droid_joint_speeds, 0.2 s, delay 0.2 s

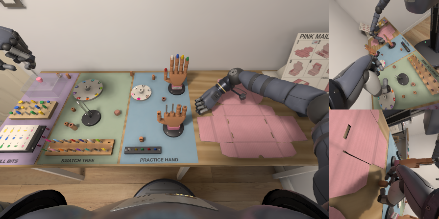R joints 69 42 -94 69 134 -71 -153, 530 -173 9, 28 50 -82, -87 49 0, 15, tips 17 25 106, 17 68 108, 7 43 74, -10 40 64, -22 40 58. L joints 84 77 -60 87 124 -101 -64, 440 409 323, 0 0 -100, -9 100 0, 14, tips 17 -26 106, 17 -68 108, 7 -44 74, -10 -40 66, -21 -39 60. Torso joints 694. Base. Head 0 56. Camera 121 0 591, 56 0 -83, 0 -100 0

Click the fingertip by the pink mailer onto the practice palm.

[0.16, 0.15, -0.04, 0.36, -0.16, 0.24, 0.54, 0.84, 0.000, 0.000, 0.000, 0.000, 0.000, 0.000, 0.000, 0.000, 0.000, 0.000, 0.000, 0.000, 0.000, 0.000, 0.000, 0.00, 0.00, 0.00, 0.00, 0.00, 0.00, 0.00, 0.85, 0.000, 0.000, 0.000, 0.000, 0.000, 0.000, 0.000, 0.000, 0.000, 0.000, 0.000, 0.000, 0.000, 0.000, 0.000, 0.000, 0.000, 0.000, 0.00, 0.00, 0.00]
